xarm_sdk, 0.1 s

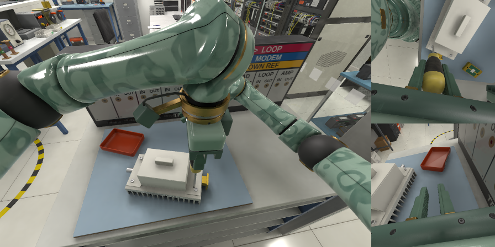R 569 -54 129, -8 88 -46, 100 10 0, 20. L 333 -57 227, -1 1 -100, 100 -6 -1, 29. Base. Head -7 44. Camera 162 -10 492, 71 -9 -70, -12 -99 0
right.set_servo_cartesian([568.9, -53.7, 128.5, 179.6, -62.4, 95.9])
right.set_gripper_position(152)
left.set_servo_cartesian([332.5, -56.8, 227.3, -179.5, -0.5, 86.4])
left.set_gripper_position(222)
base.move(0.0, 0.0, 0.0)
head.move(-7.1, 44.1)

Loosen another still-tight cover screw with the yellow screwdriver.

right.set_servo_cartesian([568.7, -53.3, 128.3, 179.7, -62.4, 95.8])
left.set_servo_cartesian([333.3, -56.0, 227.9, -179.6, -0.1, 65.1])
left.set_gripper_position(0)
base.move(0.0, -0.1, 0.0)
